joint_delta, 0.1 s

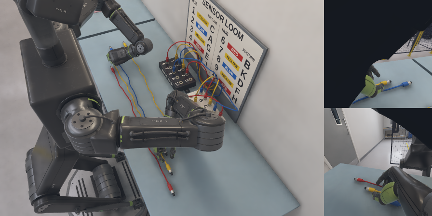R joints 89 26 -123 106 -66 103 89, 270 -243 43, -4 -67 -74, -100 -2 7, 12, tips 15 28 125, 15 66 125, 6 43 74, -10 40 66, -21 39 59. L joints 89 51 -123 111 99 -112 -103, 261 380 50, -9 67 -74, 100 3 -9, 11, tips 15 -28 124, 15 -65 125, 7 -43 74, -10 -40 66, -21 -39 60. Torso joints 438. Base. Camera 76 -614 896, 26 55 -79, 91 -42 0

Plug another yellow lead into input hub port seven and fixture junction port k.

R495499498495494496497499i500500500m500500500r500500500l500500500 L492498497495493509498499t500500500i500500500m500500499r500500499l501500499 B500500500
